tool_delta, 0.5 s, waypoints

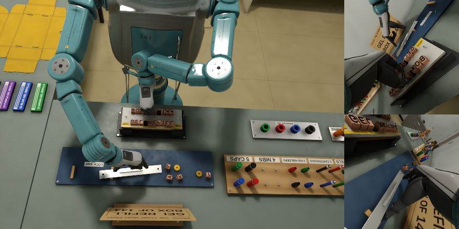R -62 961 258, -3 98 -18, 99 5 14, 72, tips 15 -12 123, 15 106 124, 6 44 74. L 0 927 494, 23 97 2, -2 -1 100, 6, tips 15 -32 125, 16 -60 125, 7 -45 63. Base. Camera 1017, 9 89 46, 100 -10 0

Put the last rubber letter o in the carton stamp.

R500500500500500500499t500500500i500500500m500500500 L502500506500500500494t501491498i501509497m500500500 B500500500
